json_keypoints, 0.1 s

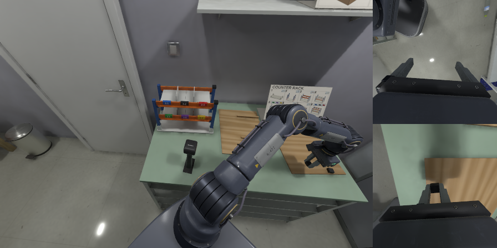R -170 -733 65, 0 0 -100, 76 -66 0, 21. L 89 440 253, 1 0 -100, -34 94 0, 110. Base. Head -45 48. Camera 24 -57 743, 47 -47 -75, -71 -71 0
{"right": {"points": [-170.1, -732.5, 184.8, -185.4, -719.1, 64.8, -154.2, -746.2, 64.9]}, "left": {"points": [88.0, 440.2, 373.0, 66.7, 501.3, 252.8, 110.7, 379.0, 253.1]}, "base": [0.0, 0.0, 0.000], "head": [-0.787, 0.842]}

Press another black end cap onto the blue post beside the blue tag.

{"right": {"points": [-123.8, -709.6, 202.7, -131.0, -702.9, 82.7, -116.0, -716.2, 82.7]}, "left": {"points": [88.2, 440.1, 373.0, 66.8, 501.2, 252.8, 110.7, 378.9, 253.1]}, "base": [-0.2, 0.0, 0.000], "head": [-0.784, 0.842]}
